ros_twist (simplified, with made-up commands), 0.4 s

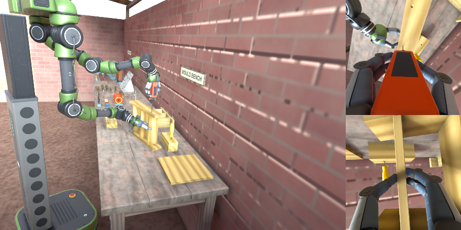R 576 -283 151, 85 -15 -50, 18 98 0, 11, tips 0 -18 144, 12 11 146, -12 11 146. L 591 -291 395, 1 0 -100, 100 1 1, 35, tips 0 26 144, 12 -27 146, -12 -26 146. Base. Camera -316 -1448 745, 66 69 -31, 74 -67 8

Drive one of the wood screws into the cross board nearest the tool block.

right_twist: {linear: {x: 0.000, y: 0.000, z: 0.000}, angular: {x: 0.00, y: 0.00, z: 0.00}}
right_gripper: {position: 0.000}
right_thumb: {thumb_x: 0.000, thumb_y: 0.000, thumb_z: 0.000}
right_index: {index_x: 0.000, index_y: 0.000, index_z: 0.000}
right_middle: {middle_x: 0.000, middle_y: 0.000, middle_z: 0.000}
left_twist: {linear: {x: 0.000, y: 0.000, z: -0.004}, angular: {x: 0.00, y: 0.00, z: 0.00}}
left_gripper: {position: 0.020}
left_thumb: {thumb_x: 0.000, thumb_y: 0.000, thumb_z: 0.000}
left_index: {index_x: 0.000, index_y: 0.000, index_z: 0.000}
left_middle: {middle_x: 0.000, middle_y: 0.000, middle_z: 0.000}
cmd_vel: {linear: {x: 0.000, y: 0.000}, angular: {z: 0.000}}
